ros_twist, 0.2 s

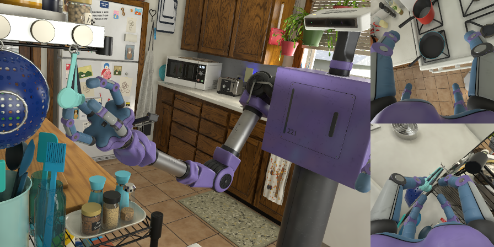R 778 -165 402, 70 34 63, 30 -94 18, 52, tips 0 -39 179, 35 0 179, 0 33 179, -36 0 179. L 474 416 368, 54 20 -81, 46 -88 9, 195, tips 0 110 179, 110 0 179, 0 -110 179, -110 0 179. Camera 1027 479 556, -62 -74 -26, -78 61 12

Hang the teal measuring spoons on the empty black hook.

right_twist: {linear: {x: 0.000, y: 0.000, z: 0.000}, angular: {x: 0.00, y: 0.00, z: 0.00}}
right_gripper: {position: 0.061}
right_thumb: {thumb_x: 0.000, thumb_y: 0.000, thumb_z: 0.000}
right_index: {index_x: 0.000, index_y: 0.000, index_z: 0.000}
right_middle: {middle_x: 0.000, middle_y: 0.022, middle_z: -0.001}
right_ring: {ring_x: 0.000, ring_y: 0.000, ring_z: 0.000}
left_twist: {linear: {x: 0.000, y: 0.000, z: 0.000}, angular: {x: 0.00, y: 0.00, z: 0.00}}
left_gripper: {position: 0.195}
left_thumb: {thumb_x: 0.000, thumb_y: 0.000, thumb_z: 0.000}
left_index: {index_x: 0.000, index_y: 0.000, index_z: 0.000}
left_middle: {middle_x: 0.000, middle_y: 0.000, middle_z: 0.000}
left_ring: {ring_x: 0.000, ring_y: 0.000, ring_z: 0.000}
